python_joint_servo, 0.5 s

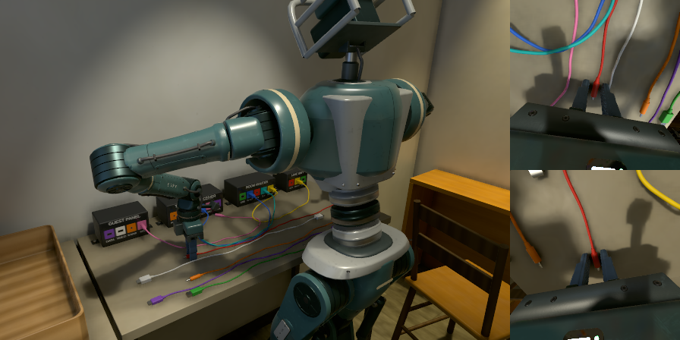R joints 79 73 -120 119 -116 57 -36, 311 -331 12, 0 0 -100, 100 1 0, 21. L joints 66 71 -106 121 -120 62 -40, 307 300 12, 0 0 -100, -99 17 0, 22. Torso joints 448. Base. Camera -544 672 609, 77 -54 -34, -57 -82 1
right.servo_j([1.371, 1.272, -2.096, 2.069, -2.024, 0.993, -0.630])
right.gripper.move(0.021)
left.servo_j([1.144, 1.231, -1.848, 2.113, -2.092, 1.090, -0.704])
left.gripper.move(0.022)
torso.move(0.448)
base.move(0.000, 0.000, 0.000)

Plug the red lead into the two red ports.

right.servo_j([1.368, 1.268, -2.097, 2.065, -2.022, 0.992, -0.631])
right.gripper.move(0.000)
left.servo_j([1.142, 1.228, -1.849, 2.109, -2.094, 1.089, -0.702])
left.gripper.move(0.000)
